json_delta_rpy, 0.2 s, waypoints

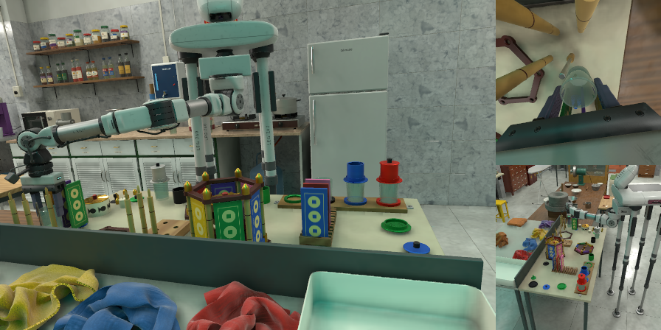R 624 -547 82, 0 0 -100, -16 -99 0, 58. Base. Camera 1581 83 416, -97 -2 -24, 0 100 -8

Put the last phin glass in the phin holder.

{"arm": {"position": {"x": 1.0, "y": -0.1, "z": 29.0}, "rotation": {"roll": 0.0, "pitch": 0.1, "yaw": 0.1}, "grip": 0.48}, "base": {"forward": -0.2, "left": 0.0, "turn_left": 0.0}}
